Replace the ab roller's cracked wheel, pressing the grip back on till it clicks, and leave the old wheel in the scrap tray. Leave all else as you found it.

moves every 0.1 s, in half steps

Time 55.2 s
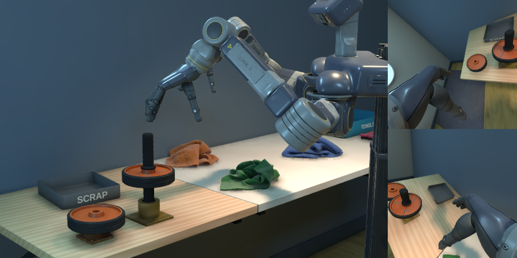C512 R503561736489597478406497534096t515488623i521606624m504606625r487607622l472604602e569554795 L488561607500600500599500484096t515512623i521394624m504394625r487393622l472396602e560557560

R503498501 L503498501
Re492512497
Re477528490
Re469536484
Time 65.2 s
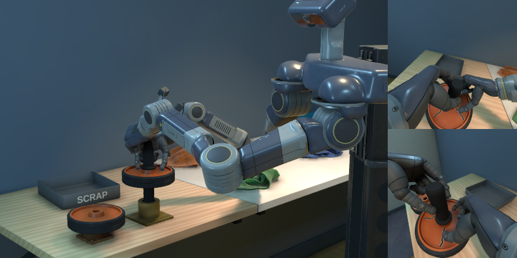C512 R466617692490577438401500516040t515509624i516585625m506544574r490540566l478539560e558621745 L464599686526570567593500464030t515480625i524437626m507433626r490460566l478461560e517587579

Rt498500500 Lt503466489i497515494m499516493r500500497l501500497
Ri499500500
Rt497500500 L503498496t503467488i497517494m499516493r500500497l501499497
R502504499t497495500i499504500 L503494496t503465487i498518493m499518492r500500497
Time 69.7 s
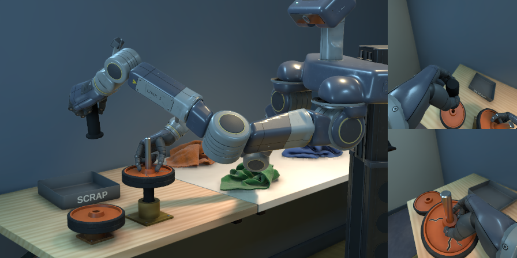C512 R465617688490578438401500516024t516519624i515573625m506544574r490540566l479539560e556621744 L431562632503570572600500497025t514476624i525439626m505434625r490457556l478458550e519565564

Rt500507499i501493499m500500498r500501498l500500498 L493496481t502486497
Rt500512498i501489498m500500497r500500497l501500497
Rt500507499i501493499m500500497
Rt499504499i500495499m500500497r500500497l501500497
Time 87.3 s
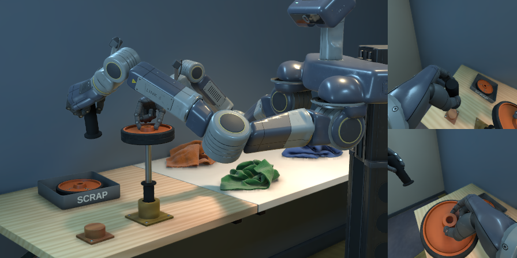C512 R465584688491579440401500515022t516520624i515570626m506545563r490543556l478542551e538597754 L431561631501570572600500498024t515476624i524439625m507435625r490457556l478458550e519564563

hold
R502510499
R502524499e511512499
R504536498
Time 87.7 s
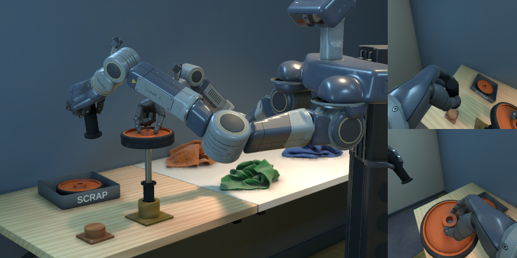C512 R465587688491579440401500516022t516520624i515570626m506545563r490543556l478542551e539599754 L431561631501570572600500498024t515476624i524439625m507435625r490457556l478458550e519564563

R504546500
R504562500
R502572499
R502576499e536548484
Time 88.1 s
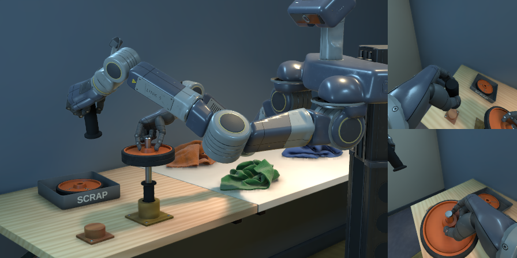C512 R465602687491579440401500515022t516520624i515570626m506545563r490543556l478542551e546609751 L431561631501570572600500498024t515476624i524439625m507435625r490457556l478458550e519564563

R502574499e536542484
R502560499e529534483
R504544498t500514497
R504530500
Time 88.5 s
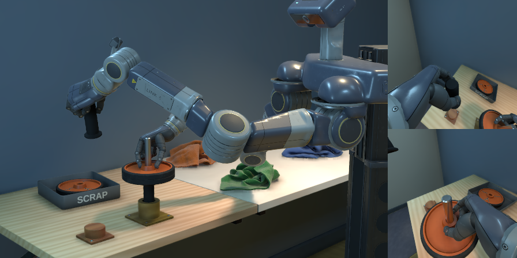C512 R465615687491579440401500515022t516520624i515570626m506545563r490543556l478542551e553617748 L431561631501570572600500498024t515476624i524439625m507435625r490457556l478458550e519564563

R503520501
R502510499
hold
hold
Rt501507499i501492498 L511502512501502502500
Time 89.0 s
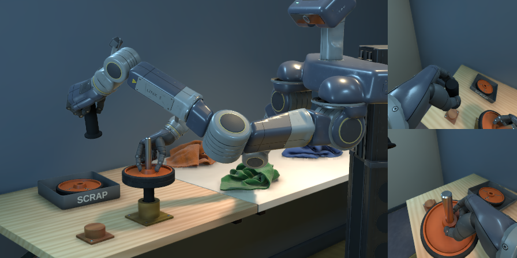C512 R465617688490579440401500515022t515520624i515570626m506545563r490543556l478542551e555619746 L431561631501570572600500498024t515476624i524439625m507435625r490457556l478458550e519565563

R502496499t500499500i500499500 L520504530499506503500
R503484505t500499500i500502500 L535506556499510503500
R506470515t500498500i500503500 L549510578497514504500
R509466540t500497500i500504500 L555512586496516505500e493510517
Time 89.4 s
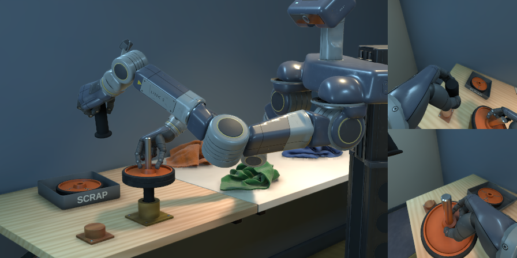C512 R465614689491579440401500515025t515518624i515572626m506545563r490543556l478542551e554617748 L438563642505571571600502491024t516476624i524439625m507435625r490457556l478458550e518568565

R512472568t500490500i500511500m500499504r500498503l500499503 L557512590498516505500e490506521
R515486587t500490500i500513500m500499507r500499503 L556512591498516505500t500486497e490508525
R517498595m500499507r500498506l501498506 L556512591497516504500e490508530
R518502596m500500506r500499504 L556510588497516504500e487500536
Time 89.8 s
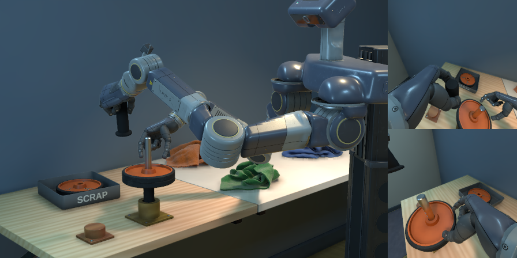C512 R468610707490579440401500516041t515508624i515585626m506543569r490542560l478540555e561616752 L450566662511573568598505479025t515476624i524439625m507435625r490457556l478458550e516569570

R517502590m500500504l500500503 L556512588498516505500
R512502568m500500503r500500502l500500502 L555512586498516505500
R509500543r500500502 L550512580497516504500
R506500520r500500502 L537508560497512504500
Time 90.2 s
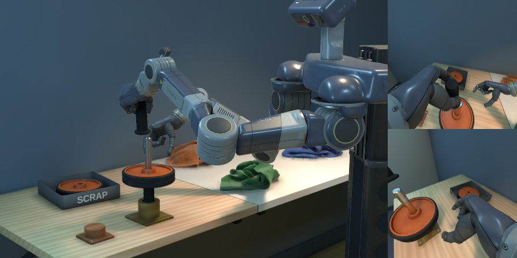C512 R470611723491579440401500515043t515507624i515587626m506543574r490541564l478539558e566616754 L462569682517574565594508467025t515476624i524439625m507435625r490457556l478458550e514570579

Rr500500502l501500501 L525504536499506503500
L514500515
Rr500499501 L507498501
hold
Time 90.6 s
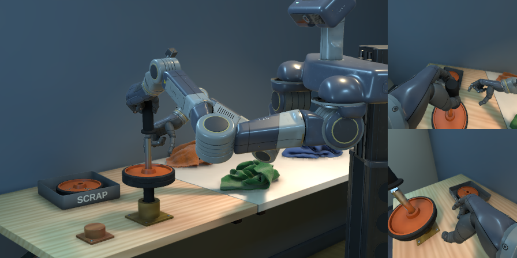C512 R471611723491579440401500515043t515507624i515587626m506543574r490541565l479539559e566616754 L465570687518575564593509464025t515476624i524439625m507435625r490457556l478458550e513570582

hold
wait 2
L501498497
Le501496497
L503498496
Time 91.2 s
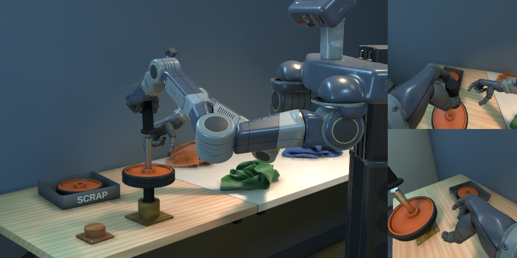C512 R471611723491579440401500515043t515507624i515587626m506543574r490540566l479539559e566615754 L465570687518575564593509464025t515476624i524439625m507435625r490457556l478458550e513569582

hold
hold
hold
L503502501490500503500
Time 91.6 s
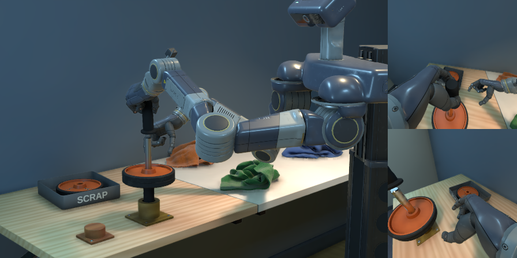C512 R471611723491579440401500515043t515507624i515587626m506543574r490540566l479539559e566615753 L465570687517576563593509464025t515476624i524439625m507435625r490457556l478458550e513569581

L503506501479500504500
L504508503479500502500
L504512503483500502500
L503514501
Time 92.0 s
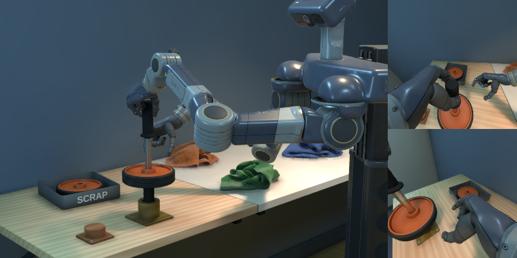C512 R471611724491579440401500515043t515507624i515587626m506543574r490540566l479539559e566615753 L465573688516584552593505463025t515476624i524439625m507435625r490457556l478458550e513564585

L503512496498500501500
L503512496
L503510496
L504506498
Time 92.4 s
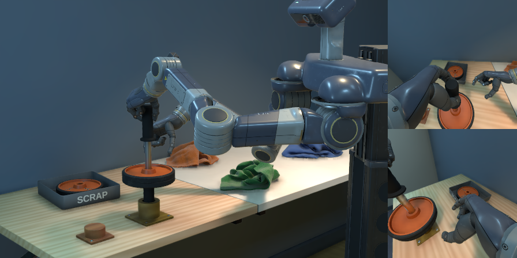C512 R471611723491579440401500515043t515507624i515587626m506543574r490540566l479539559e566615753 L465576687516584552593505463025t515476624i524439625m507435625r490457556l478458550e513566585

hold
hold
hold
L502508499t501475492i498510496m499514494r500501501l501500501
L502522499t503461484i497517492m499520490
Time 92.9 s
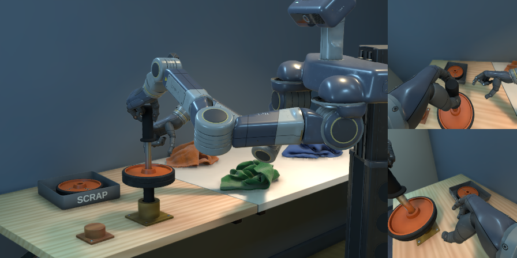C512 R471611723491579440401500515043t515507624i515587626m506543574r490540566l479539559e566615754 L465577687516584552593505463024t515476624i524439625m506435625r490457556l478458551e513566585

L504536498t504457481i497519492m499522489e501514493
Re499494507 L503544496m498523489r500499499
L503556496
L504562498m500524489
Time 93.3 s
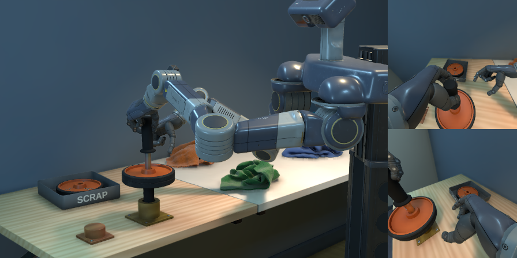C512 R471611724491579440401500515043t515507624i515587626m506543574r490540566l479539559e566615754 L465586687515584552593506463018t516473624i524443624m498436624r490457556l479458551e513571583

L504560498m507525488
L504548498499500498500
L504536498
L504524498t500463482i497511496m503529486
